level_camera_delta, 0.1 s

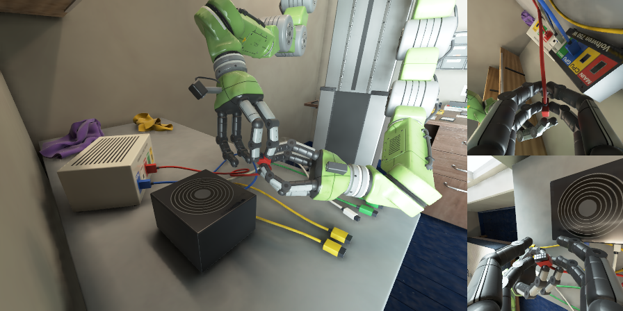R 28 160 353, 21 87 -44, -61 47 64, 37, tips 18 -27 146, 18 26 147, -18 26 146, -18 -26 147. L 61 192 376, -97 -11 21, -23 64 -73, 0, tips 18 8 147, 18 -8 147, -18 -10 143, -18 12 144. Base. Camera 325, -1 41 91, 100 2 0

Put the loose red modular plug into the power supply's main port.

R500499501500500500501t500500500i500501500m500500500r500500500 L500500500t500500500i500500500m500516493r500483492 B500500500
